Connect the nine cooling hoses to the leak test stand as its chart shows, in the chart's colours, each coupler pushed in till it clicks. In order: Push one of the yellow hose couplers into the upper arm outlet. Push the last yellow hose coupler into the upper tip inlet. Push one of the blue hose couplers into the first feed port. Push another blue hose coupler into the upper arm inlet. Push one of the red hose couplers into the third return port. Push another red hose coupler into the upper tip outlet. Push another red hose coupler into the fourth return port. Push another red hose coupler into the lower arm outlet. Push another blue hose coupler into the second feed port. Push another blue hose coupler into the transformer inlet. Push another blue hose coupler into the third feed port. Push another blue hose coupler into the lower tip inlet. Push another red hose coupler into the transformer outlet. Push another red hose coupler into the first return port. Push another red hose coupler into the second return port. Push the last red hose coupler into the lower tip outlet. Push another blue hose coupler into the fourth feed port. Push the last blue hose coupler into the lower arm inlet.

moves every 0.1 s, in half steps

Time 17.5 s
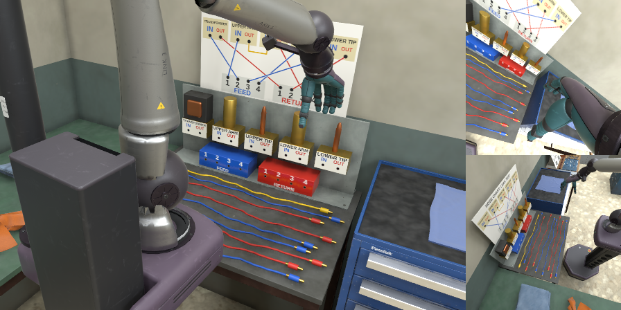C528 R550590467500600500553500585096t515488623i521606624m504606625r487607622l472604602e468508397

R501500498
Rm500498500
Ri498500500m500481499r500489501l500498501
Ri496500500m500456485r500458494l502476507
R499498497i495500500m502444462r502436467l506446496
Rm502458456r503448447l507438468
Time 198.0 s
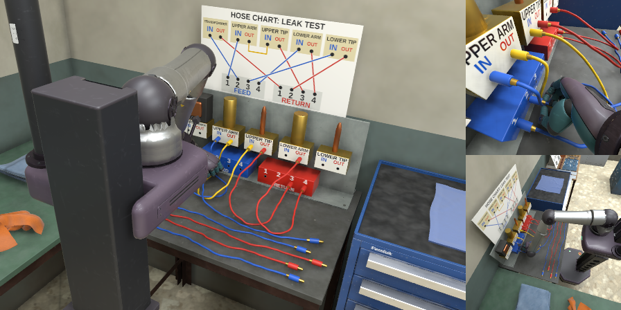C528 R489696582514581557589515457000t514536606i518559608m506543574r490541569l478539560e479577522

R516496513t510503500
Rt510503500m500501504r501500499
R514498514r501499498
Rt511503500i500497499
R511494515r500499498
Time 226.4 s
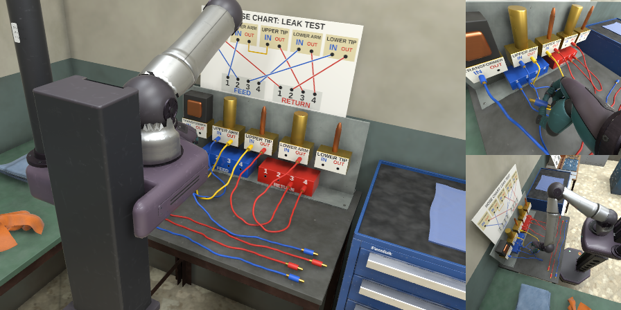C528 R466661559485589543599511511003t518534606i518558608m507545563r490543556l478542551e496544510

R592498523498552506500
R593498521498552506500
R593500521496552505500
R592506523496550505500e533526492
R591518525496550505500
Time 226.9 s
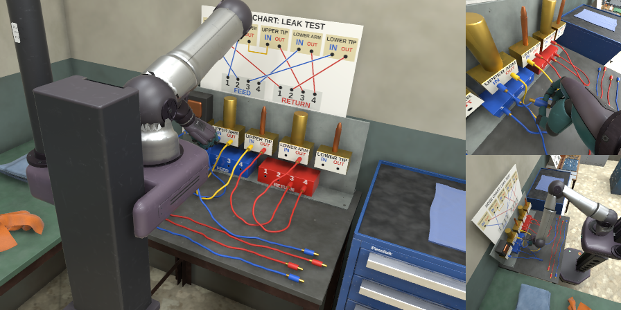C528 R484662564497590544596514477003t518534606i518558608m507545563r490543556l478542551e502546508

R585548529497544503500
R576578532499538504500
R555610530499524502500
R537624527
R521624523
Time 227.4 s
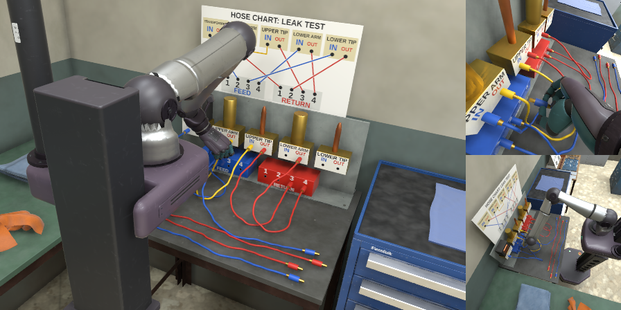C528 R498677570505591542588516455003t518534606i518558608m507545563r490543556l478542551e504561511

R516612519
R509588514
R507564509
R504542506
R503528503
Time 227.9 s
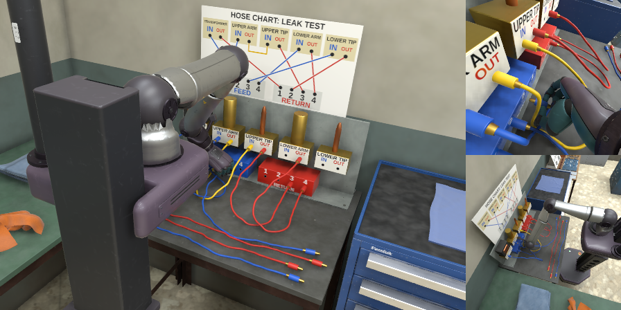C528 R500694574506590542588516455003t518534606i518558608m507545563r490543556l478542551e501576515

hold
R503508499
hold
hold
hold
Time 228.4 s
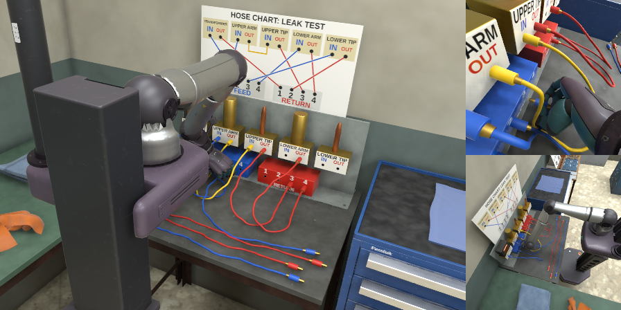C528 R500696574506590542588516455003t518534606i518558608m507545563r490543556l478542551e500578515

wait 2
R501496503505506498500
R501496509510510495500
R502496512
R503498510
R505498509t502519489i504481488
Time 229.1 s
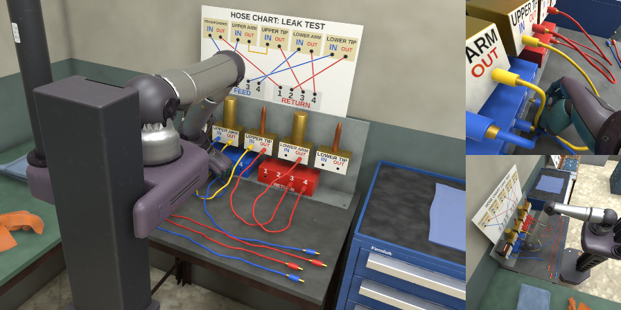C528 R500696576509589546586516452003t518534606i518558608m507545563r490543556l478542551e499579516

R505498509
R505498509
R504496506
R506496507
R506496507
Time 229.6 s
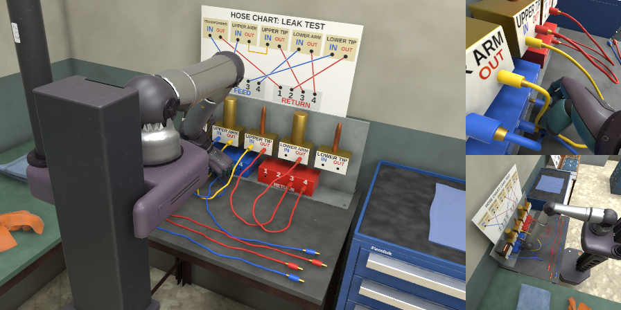C528 R501696577509588546586516452002t517534606i519558608m507545563r490543556l478542551e499580516

hold
hold
R503496503
hold
hold
